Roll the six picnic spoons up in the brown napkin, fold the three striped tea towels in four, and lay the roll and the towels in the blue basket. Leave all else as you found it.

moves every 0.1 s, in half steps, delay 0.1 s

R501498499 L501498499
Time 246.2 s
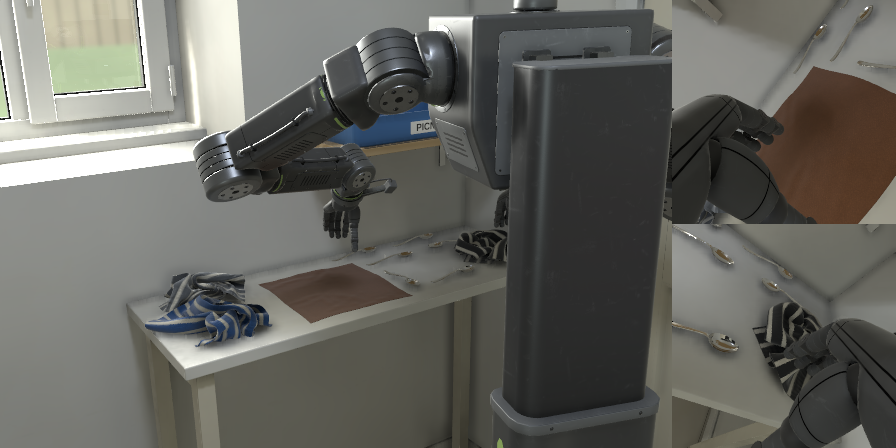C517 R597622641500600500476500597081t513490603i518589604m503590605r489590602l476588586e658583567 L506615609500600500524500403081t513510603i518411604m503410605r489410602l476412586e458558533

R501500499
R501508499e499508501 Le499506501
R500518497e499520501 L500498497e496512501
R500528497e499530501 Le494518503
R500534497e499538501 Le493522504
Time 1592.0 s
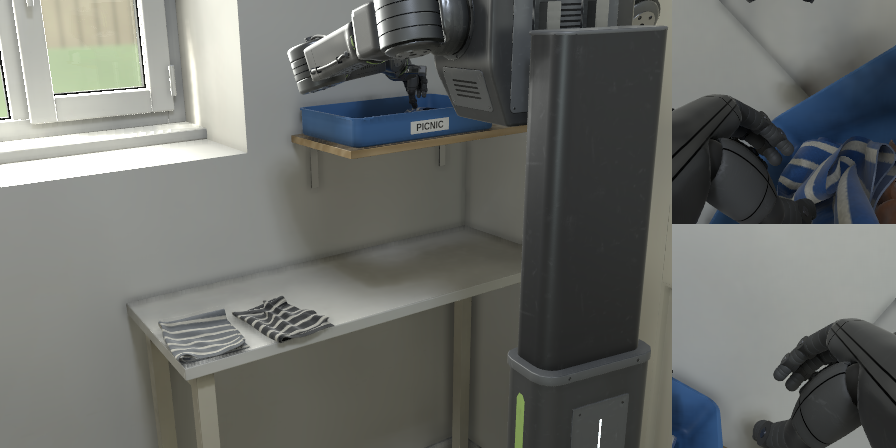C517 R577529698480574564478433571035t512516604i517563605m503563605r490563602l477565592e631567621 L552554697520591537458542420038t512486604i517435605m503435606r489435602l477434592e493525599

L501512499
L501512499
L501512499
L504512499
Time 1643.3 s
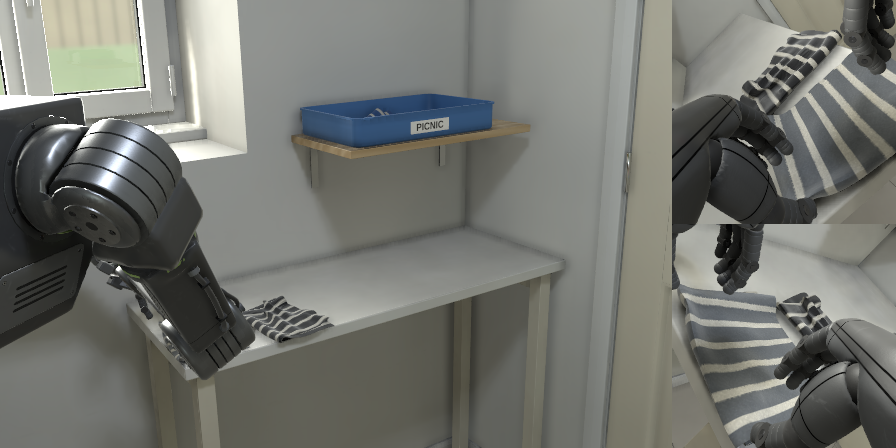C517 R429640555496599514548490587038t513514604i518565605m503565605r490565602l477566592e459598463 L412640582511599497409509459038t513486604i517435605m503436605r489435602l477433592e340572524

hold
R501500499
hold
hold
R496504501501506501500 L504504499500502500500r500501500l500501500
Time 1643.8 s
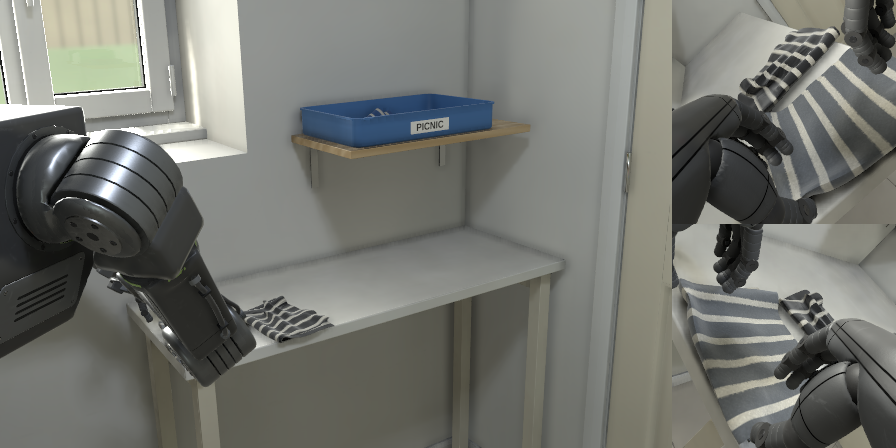C517 R429641555496599514548490587038t513514604i518565605m503565605r490565602l477566592e459600463 L412641582511599497409509459038t513486604i517435605m503436605r489435602l477433592e340573524

R493508504501510501500l500501500e487490515 L507508502500506500500
R487512507499512501500e485484522 L510510505500508497500t500495500i500502500m500501500
R488512508499512501500e484482526 L510512505500508497500t500499500i500501500l500501500
R491514508499512501500e482482522 L508514503501508499500t500496500i500502500m500501500
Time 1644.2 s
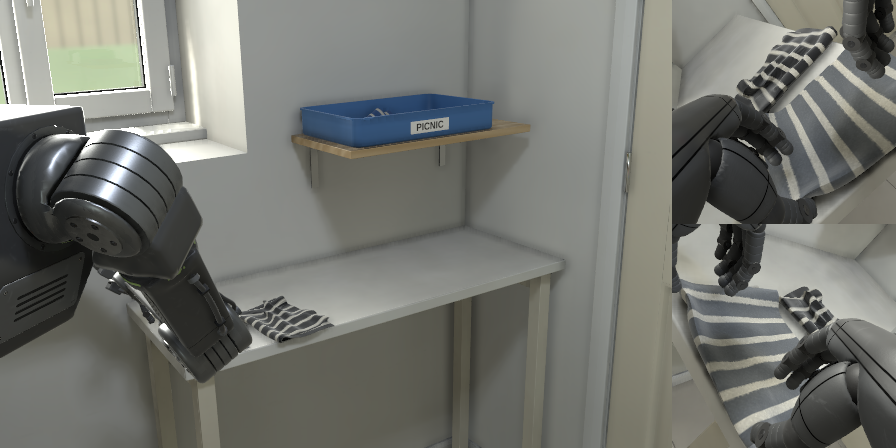C517 R428643556496599514552490585038t513514604i518565605m503565605r490565602l477567592e457599464 L413643583511599497408509462037t513485604i517435605m503436605r489436602l477434592e342574523

R494514505500510500500e485484519 L507516502501506499500t500502500i501500500
R494516503500506500500e490486515 L506516497
R497518500e495488513 L503518497500502500500
R500518500e497490511 L503518497
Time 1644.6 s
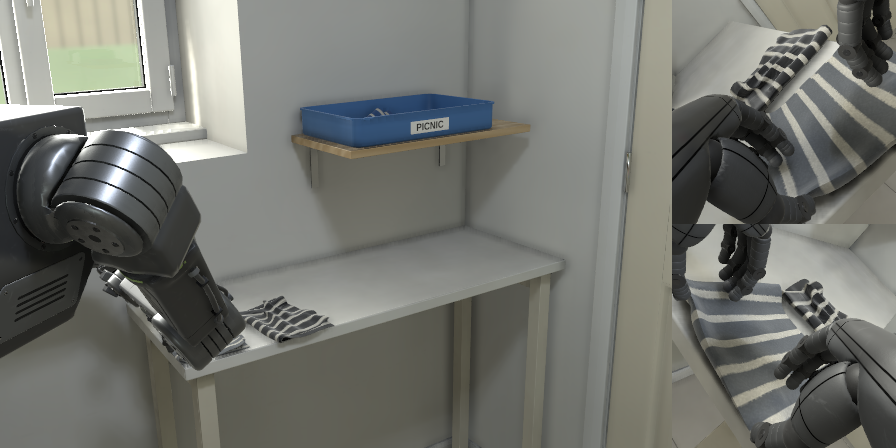C517 R426645558497599513557491582038t513514604i518565605m503565605r490565602l477567592e455596467 L414646584512599497407510465035t513484604i518436605m504437605r489436602l477434592e347576523

R501520499e500492508 L502518496i499500500
Re498494507 L502512496
R500506497
hold
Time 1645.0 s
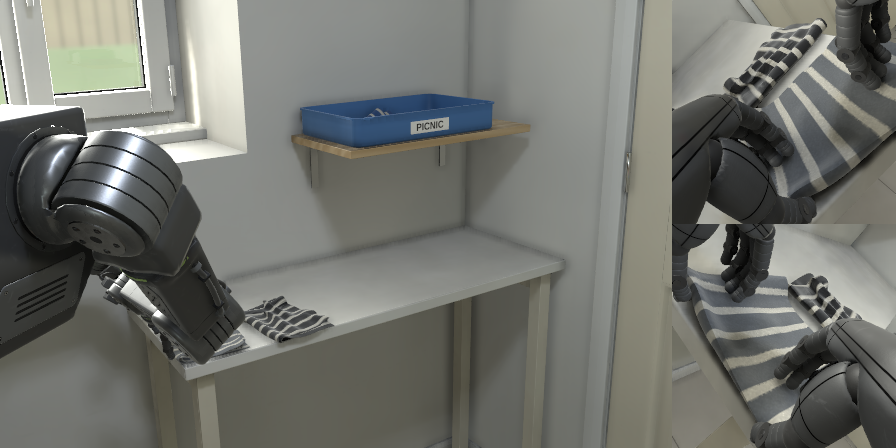C517 R426649558497599513557491582038t513514604i518565605m503565605r490565602l477567592e455595469 L415649583512599496407510466036t513485604i517436605m504437605r489436602l477434592e350578522

hold
Rl500499500 Lt500501500m500499500l500499500
R501500499 L500500497
R501502499 L502502496
R501504499 L502506496
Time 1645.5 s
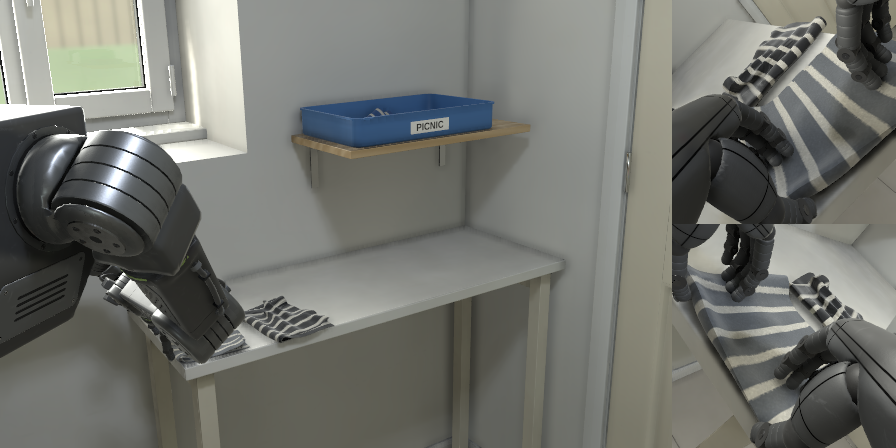C517 R426649558496599513557491582038t513514604i518565605m503565605r490565602l477567592e455595469 L415649584512599496407510466037t513486604i517436605m503436605r489436602l477434592e351578522

R500506497 L502506496
R500506497 L502504496
R500506497 L502504496
R501504499 L502504496
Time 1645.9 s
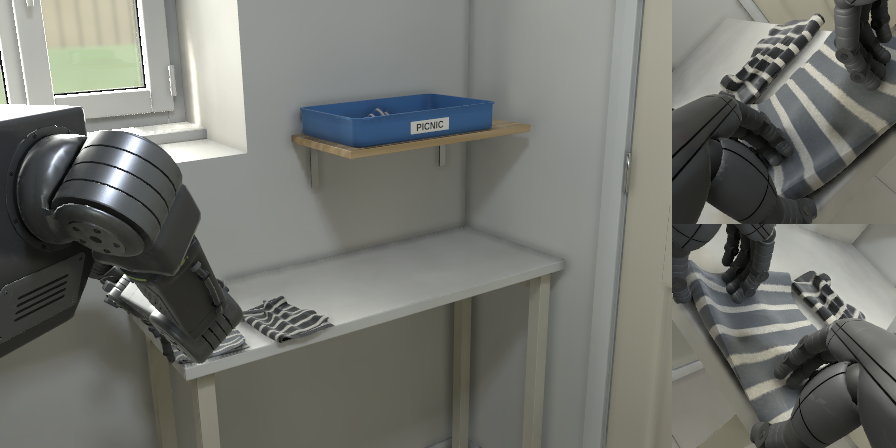C517 R426650558496599513557491582038t513514604i518565605m503565605r490565602l477566592e454595469 L415651584512599496407510466037t513486604i517436605m503436605r489436602l477433592e352579522

R501506499 L502506496
R501506499
R501508499m500499500 L500504497
Lt500500501
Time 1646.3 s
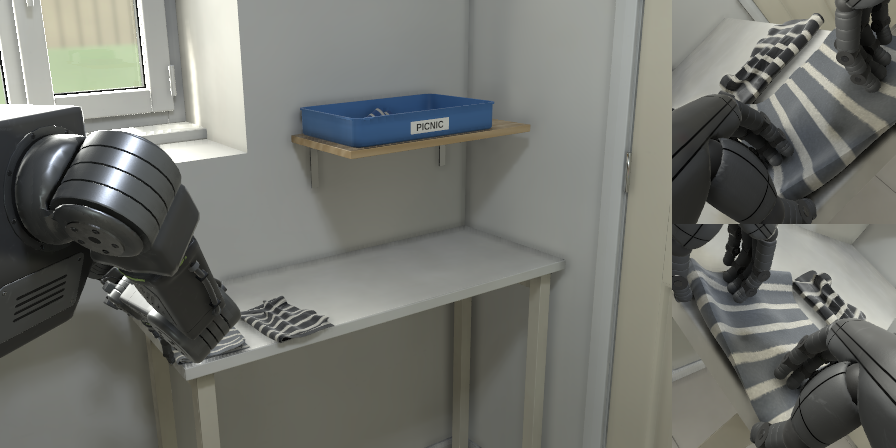C517 R426651558497599514557490582038t513514604i518565605m503565605r490565602l477566592e453595469 L415651583512599496407510466037t512486604i517436605m503436605r489436602l477433592e353579522

Rt500502500i500498500m500498500r500498500l500498500 Lt500498500i500501500m500501500r500501500l500502500
R501504499t500508499i500496499m500499500r500495500l500495500 Lt500495500i500502500r500506500l500506500
Rt501516497i500492499m500496500 Lt501487498i500506499m500504499l500506500
Rt501522494i500489498m500494499r500495500l500496500 Lt502479495i500510498m500506498
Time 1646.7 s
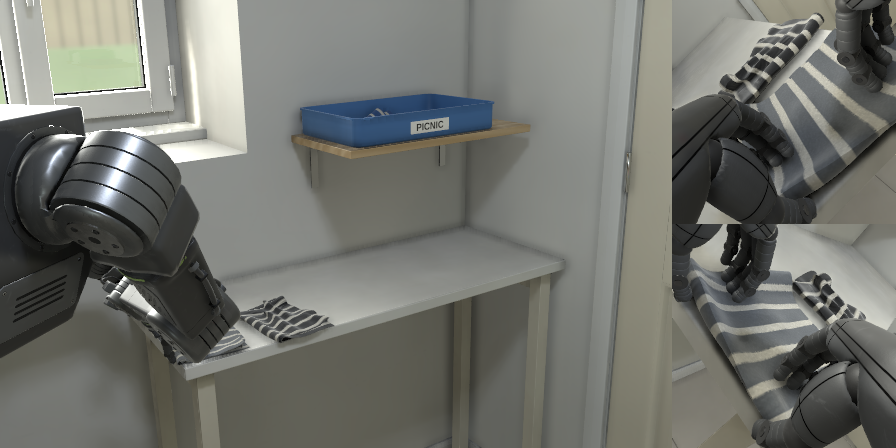C517 R426651558497599514557490582032t513518604i518562605m503564604r490563602l476563592e453595469 L415651583512599496407510466035t513485604i517438605m504437605r489439602l477437592e353579522

Rt501518495i500490498m500493499r500495500l500497500 L502502496t502479495i500510498m500506499r500503500l500503500
Rt500510497r500494500l500496500 Li500508499m500506499r500504500l500504500
R500506494t499500501i500497500m500496500r500493500l501495500 L499500496t500497500i500503500m500505500r500504500l500505500
Rt499494503i500499501m500498501r500493500l501495500 L499502496t499504502i500500501r500504500l500504500
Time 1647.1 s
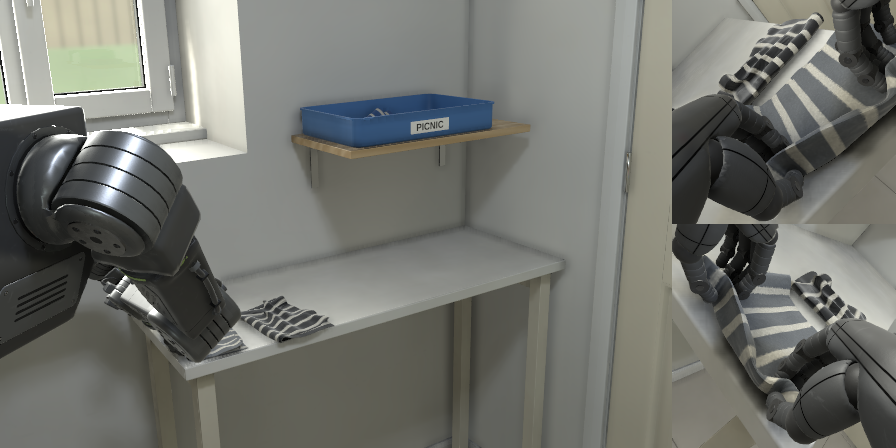C517 R426651559497599514557490582006t514537600i518554603m503557603r490559602l476559592e453594469 L415651583512599496407510466007t515465600i517447603m504443604r489444602l477442592e353579521

R500504494t499493503i500500501r500498499 L500504497t498506503m500502501r500504500l500504500
Rt499494503r500498499l500497500 L500506497t498506502i500499501l500503500
R502506496t499496502 Lr500503500
Rt499497501m500499501r500499500l500498500 Lt499503501m500501501l500502500
